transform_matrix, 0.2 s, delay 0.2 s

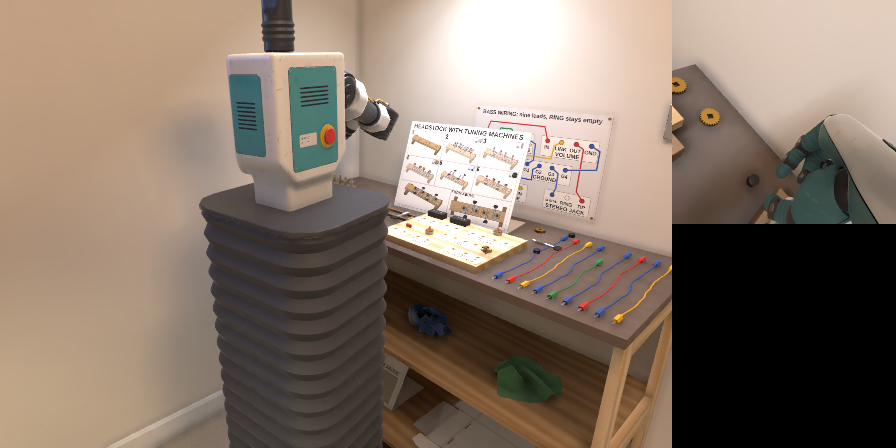R 418 -659 111, -1 6 -100, 99 14 0, 8, tips 15 30 124, 16 63 125, 6 44 75, -10 40 66, -21 39 59. Base. Camera -717 686 510, 60 -72 -35, -77 -63 -2
matrix: -0.141 0.990 -0.006 0.418 0.988 0.141 0.056 -0.659 0.056 0.002 -0.998 0.111; gripper: 0.008; thumb: 0.015 0.030 0.124; index: 0.016 0.063 0.125; middle: 0.006 0.044 0.075; ring: -0.010 0.040 0.066; little: -0.021 0.039 0.059
base: 0.000 0.000 0.000

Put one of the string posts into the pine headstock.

matrix: 0.133 0.991 0.005 0.438 0.991 -0.133 0.010 -0.700 0.010 0.004 -1.000 0.101; gripper: 0.009
